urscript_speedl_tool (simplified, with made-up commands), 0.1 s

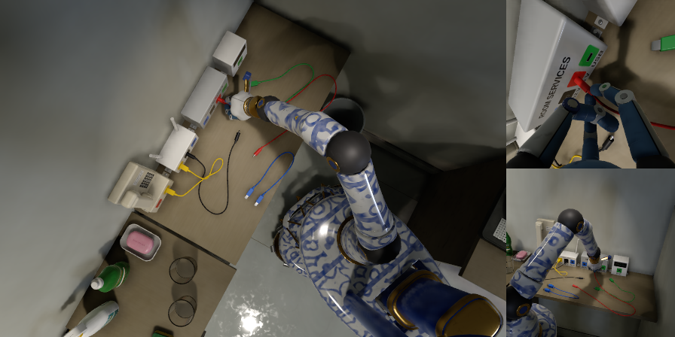R -92 1314 363, -52 80 29, 71 60 -38, 15, tips 0 29 102, 8 4 146, -8 4 146. Base. Camera 1360, -1 99 11, 100 1 0

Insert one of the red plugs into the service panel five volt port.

speedl(in_tool([0.000, 0.000, 0.000, 0.00, 0.00, 0.00]), a=5)
rq_move(252)
set_thumb([0.000, 0.000, 0.000])
set_index([-0.029, -0.009, -0.018])
set_middle([0.031, -0.009, -0.018])
set_base([0.000, 0.000, 0.00])
